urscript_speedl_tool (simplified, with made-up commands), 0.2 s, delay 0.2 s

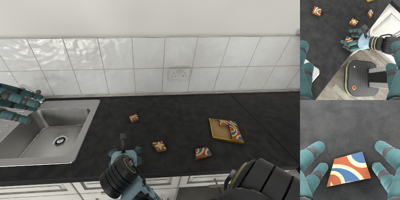R -93 489 315, -9 70 71, 99 0 12, 70, tips 19 -43 131, 19 43 131, -19 43 131, -19 -43 131. L -298 210 270, 72 63 28, 59 -34 -73, 112, tips 19 66 131, 19 -66 131, -19 -66 131, -19 66 131. Base. Camera 520, 0 58 82, 100 0 0

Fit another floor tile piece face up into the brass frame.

right: speedl(in_tool([0.000, 0.000, 0.000, 0.00, 0.00, 0.00]), a=5)
right: rq_move(106)
right: set_thumb([0.000, 0.031, 0.000])
right: set_index([0.000, -0.030, 0.001])
right: set_middle([0.000, -0.031, 0.000])
right: set_ring([0.000, 0.031, 0.000])
left: speedl(in_tool([0.000, 0.000, 0.000, 0.00, 0.00, 0.00]), a=5)
left: rq_move(0)
left: set_thumb([0.000, 0.000, 0.000])
left: set_index([0.000, 0.000, 0.000])
left: set_middle([0.000, 0.000, 0.000])
left: set_ring([0.000, 0.000, 0.000])
set_base([0.000, 0.000, 0.00])
